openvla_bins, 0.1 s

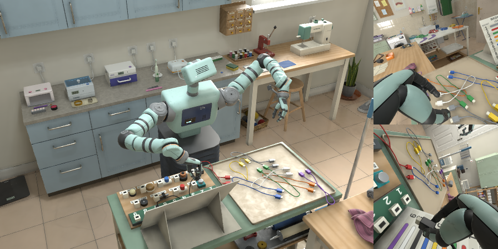R 48 246 1710, 19 96 19, 94 -24 26, 3, tips 15 28 104, 13 49 106, 5 38 53. L 481 -33 1984, -44 84 31, -40 -50 77, 15, tips 12 -20 104, 13 -59 105, 6 -36 62. Base. Camera 1320, -2 -84 -55

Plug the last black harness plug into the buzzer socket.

126 129 127 124 127 126 0 128 127 128 128 129 128 128 128 128 128 128 128 128 128 128 48 128 128 128 128 128 128 128 128 128 128 128 128
